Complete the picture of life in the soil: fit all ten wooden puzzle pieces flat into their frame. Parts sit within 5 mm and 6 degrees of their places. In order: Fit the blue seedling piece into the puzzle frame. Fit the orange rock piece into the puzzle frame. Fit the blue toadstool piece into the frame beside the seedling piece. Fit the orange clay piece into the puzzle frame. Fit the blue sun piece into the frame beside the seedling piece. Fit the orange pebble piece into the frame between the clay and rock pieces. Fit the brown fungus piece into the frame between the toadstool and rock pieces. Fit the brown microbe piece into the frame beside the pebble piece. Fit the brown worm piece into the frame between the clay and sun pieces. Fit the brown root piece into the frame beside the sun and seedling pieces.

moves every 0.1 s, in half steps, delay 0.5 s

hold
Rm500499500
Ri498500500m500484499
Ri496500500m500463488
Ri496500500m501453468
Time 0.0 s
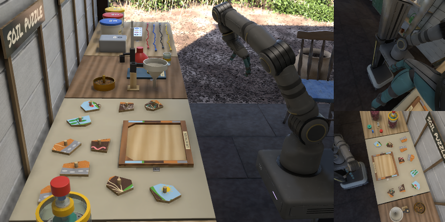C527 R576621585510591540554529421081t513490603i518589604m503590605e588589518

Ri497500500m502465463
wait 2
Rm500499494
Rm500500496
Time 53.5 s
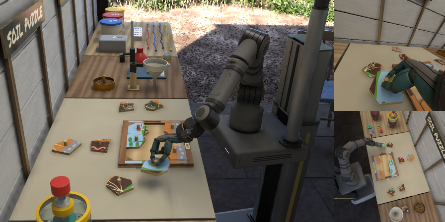C527 R498671496470585457417499555002t513530604i513550605m506538553e577587552

R468496553498422500500
R465500558496416499500
R465500560493414498500
R467504559492412494500
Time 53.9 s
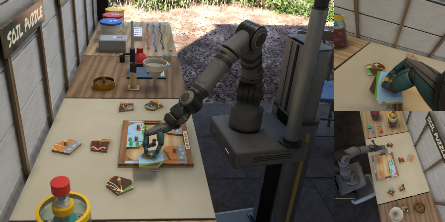C527 R494671504493587451401500514002t513530604i513550605m506538553e576584560

R469506557490412492500
R469508557489412490500
R471512557489414488500
R472516554490418486500e382604514
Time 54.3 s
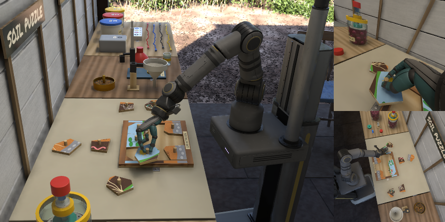C527 R490671512512587452403499474002t513530604i513550605m506538553e571586558

R475520549490426486500e392610522
R479528540493438487500
R485534530493452489500
R493538520496468493500
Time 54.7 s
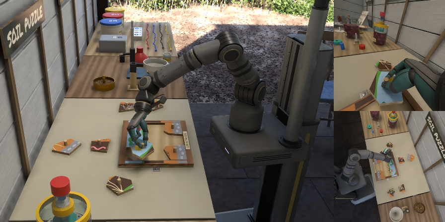C527 R485671521536584460425500433002t513530604i513550605m506538553e554595555

R497534511
R499526504
R499516502
hold
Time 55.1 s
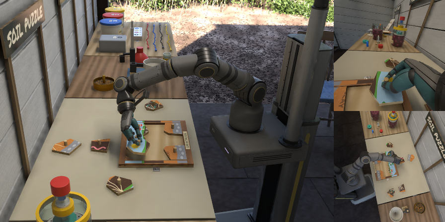C527 R481674529555580475458500409002t513530604i513550605m506538553e537611558

hold
R500500500
hold
hold
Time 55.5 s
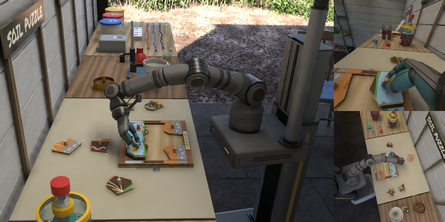C527 R481680531561577482471500404002t513530604i513550605m506538553e531620560

hold
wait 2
R502498501
hold
hold
